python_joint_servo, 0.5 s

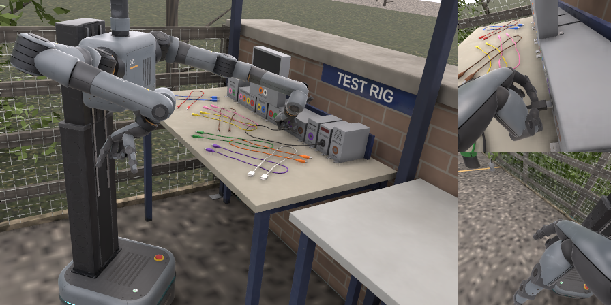R joints 73 113 -89 121 -83 106 43, 280 -437 1021, 4 -46 -89, -97 19 -14, 71, tips 17 -13 122, 29 105 124, 6 44 75, -13 40 67. L joints 66 41 -63 28 -133 97 -22, 638 462 876, 26 33 -91, 86 -51 6, 3, tips 17 -32 107, 25 -58 109, 6 -45 63, -14 -43 56. Torso joints 677. Base. Camera 854 -1386 1568, -24 88 -41, 96 29 7
right.servo_j([1.279, 1.973, -1.551, 2.109, -1.444, 1.856, 0.743])
right.gripper.move(0.071)
right.move_thumb(0.017, -0.013, 0.122)
right.move_index(0.029, 0.105, 0.124)
right.move_middle(0.006, 0.044, 0.075)
right.move_ring(-0.013, 0.040, 0.067)
left.servo_j([1.145, 0.715, -1.106, 0.483, -2.319, 1.691, -0.385])
left.gripper.move(0.003)
left.move_thumb(0.017, -0.032, 0.107)
left.move_index(0.025, -0.058, 0.109)
left.move_middle(0.006, -0.045, 0.063)
left.move_ring(-0.014, -0.043, 0.056)
torso.move(0.677)
base.move(0.000, 0.000, 0.000)

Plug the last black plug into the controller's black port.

right.servo_j([1.279, 1.970, -1.551, 2.107, -1.443, 1.857, 0.744])
right.move_index(0.029, 0.105, 0.123)
left.servo_j([1.161, 0.696, -1.106, 0.440, -2.326, 1.682, -0.403])
left.gripper.move(0.000)
left.move_thumb(0.020, -0.041, 0.103)
left.move_index(0.024, -0.048, 0.103)
